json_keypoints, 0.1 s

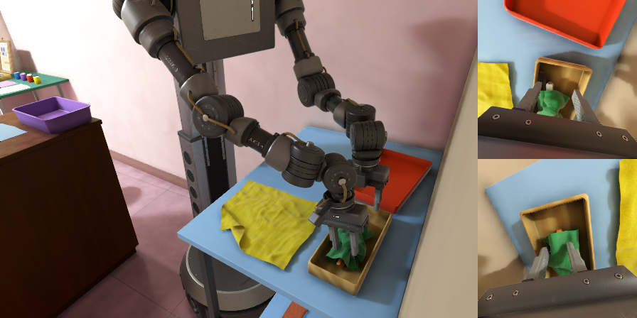R 638 -73 56, 21 5 -98, -95 -23 -21, 36. L 580 92 74, 10 2 -99, 97 23 10, 60. Base. Camera 920 -577 623, -71 51 -49, 61 79 -7
{"right": {"points": [613.2, -79.4, 173.5, 664.4, -66.5, 62.2, 611.5, -79.4, 50.3]}, "left": {"points": [568.6, 89.3, 193.6, 619.1, 101.2, 78.3, 541.7, 82.6, 70.2]}, "base": [0.0, 0.0, 0.000]}

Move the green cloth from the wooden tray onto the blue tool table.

{"right": {"points": [613.7, -86.0, 190.6, 664.8, -73.1, 79.2, 611.8, -86.0, 67.4]}, "left": {"points": [568.5, 88.8, 193.6, 619.0, 100.7, 78.3, 541.6, 82.1, 70.2]}, "base": [0.1, 0.0, 0.000]}
